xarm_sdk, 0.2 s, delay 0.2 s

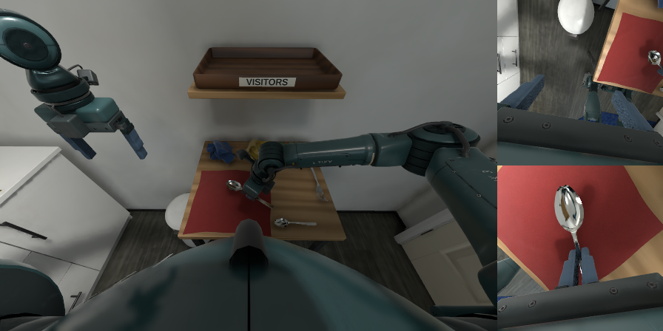R 414 -7 53, 13 22 -97, 86 -52 -1, 7. L 383 305 274, 0 0 -100, 0 -100 0, 110. Base. Head 0 48. Camera 108 0 536, 67 0 -74, 0 -100 0
right.set_servo_cartesian([413.6, -7.0, 53.3, -179.6, -15.0, 58.8])
right.set_gripper_position(52)
left.set_servo_cartesian([382.8, 305.1, 273.8, -180.0, 0.0, 0.1])
left.set_gripper_position(850)
base.move(0.0, 0.0, 0.0)
head.move(0.1, 48.0)

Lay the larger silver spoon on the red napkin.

right.set_servo_cartesian([405.2, 21.4, 50.8, -179.5, -15.2, 71.7])
right.set_gripper_position(38)
left.set_servo_cartesian([382.7, 305.2, 273.4, -180.0, 0.0, 0.1])
base.move(-0.2, -0.1, 0.0)
head.move(0.2, 47.9)
